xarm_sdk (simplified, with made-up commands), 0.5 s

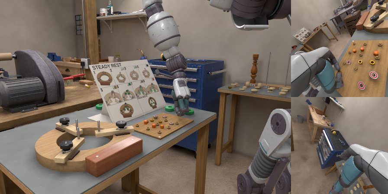R 599 53 573, 0 0 -100, 100 0 0, 119, tips 21 -14 152, 30 130 154, 6 130 155. L 106 454 38, 1 0 -100, 98 18 1, 1, tips 24 -41 134, 27 -70 136, 9 -55 84. Base. Camera -887 663 373, 97 -5 -24, -5 -100 0
right.set_servo_cartesian([598.9, 53.3, 573.0, 179.9, 0.0, 90.0])
right.set_gripper_position(850)
right.move_thumb(21.3, -13.6, 151.9)
right.move_index(30.0, 129.6, 153.6)
right.move_middle(5.7, 130.3, 154.5)
left.set_servo_cartesian([105.9, 454.3, 37.7, 179.5, 0.1, 100.3])
left.set_gripper_position(11)
left.move_thumb(23.8, -40.7, 133.6)
left.move_index(27.1, -70.3, 135.7)
left.move_middle(8.6, -54.8, 83.5)
base.move(0.0, 0.0, 0.0)

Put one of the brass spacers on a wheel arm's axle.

right.set_servo_cartesian([598.9, 53.4, 573.0, 179.8, 0.0, 90.0])
right.move_thumb(21.2, -13.5, 151.9)
right.move_middle(5.7, 130.2, 154.5)
left.set_servo_cartesian([59.8, 532.3, 63.3, 179.6, -0.1, 92.8])
left.set_gripper_position(0)
left.move_thumb(24.5, -44.4, 132.0)
left.move_index(27.8, -66.9, 133.8)
left.move_middle(8.6, -54.9, 83.8)
